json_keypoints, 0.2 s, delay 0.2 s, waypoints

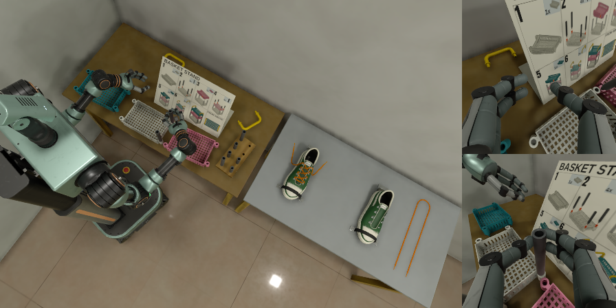R 502 -30 191, 32 88 -36, 94 -34 0, 12, tips 0 -15 144, 12 14 146, -12 15 146. L 519 182 191, 72 -26 -64, -34 -94 0, 34, tips 0 26 145, 12 -25 146, -12 -25 147. Base. Camera 182 -588 1607, 26 13 -96, 70 -70 9
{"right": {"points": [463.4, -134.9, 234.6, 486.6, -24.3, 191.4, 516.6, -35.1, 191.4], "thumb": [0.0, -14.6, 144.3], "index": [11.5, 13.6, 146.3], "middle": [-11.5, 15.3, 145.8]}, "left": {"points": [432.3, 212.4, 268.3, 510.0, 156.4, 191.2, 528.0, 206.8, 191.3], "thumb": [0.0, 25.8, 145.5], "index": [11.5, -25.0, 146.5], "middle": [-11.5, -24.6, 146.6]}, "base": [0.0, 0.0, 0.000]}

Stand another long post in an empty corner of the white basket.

{"right": {"points": [463.5, -129.9, 224.4, 493.6, -21.7, 180.9, 512.3, -28.7, 180.9], "thumb": [0.0, 12.5, 130.2], "index": [11.5, -10.4, 134.9], "middle": [-11.5, -8.6, 133.9]}, "left": {"points": [433.0, 212.3, 267.9, 510.7, 156.4, 190.8, 528.7, 206.7, 191.0], "thumb": [0.0, 25.9, 145.5], "index": [11.5, -24.6, 146.4], "middle": [-11.5, -24.7, 146.5]}, "base": [0.0, 0.8, 0.000]}
